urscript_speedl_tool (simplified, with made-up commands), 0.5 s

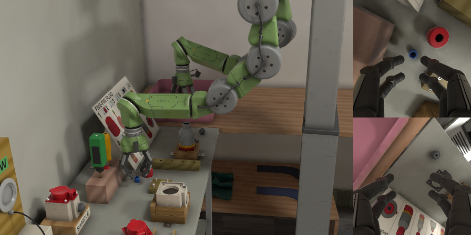R 5 669 1825, 0 100 -1, 56 -1 -83, 63, tips 19 -39 147, 18 40 146, -18 39 147, -18 -40 147. L -171 752 1370, 0 100 0, 97 0 25, 28, tips 18 22 147, 18 -22 147, -18 -22 147, -18 22 146. Base. Camera 1582, -1 37 93, 100 4 0

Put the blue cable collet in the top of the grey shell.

right: speedl(in_tool([0.021, -0.022, 0.005, 0.00, 0.00, 0.00]), a=5)
right: rq_move(128)
right: set_thumb([0.000, 0.000, 0.000])
right: set_index([0.000, 0.000, 0.000])
right: set_middle([0.000, 0.000, 0.000])
right: set_ring([0.000, 0.000, 0.000])
left: speedl(in_tool([0.001, 0.000, 0.001, 0.00, 0.00, 0.00]), a=5)
left: rq_move(200)
left: set_thumb([0.000, 0.000, 0.000])
left: set_index([0.000, 0.000, 0.000])
left: set_middle([0.000, 0.000, 0.000])
left: set_ring([0.000, 0.000, 0.000])
set_base([0.000, 0.000, 0.000])
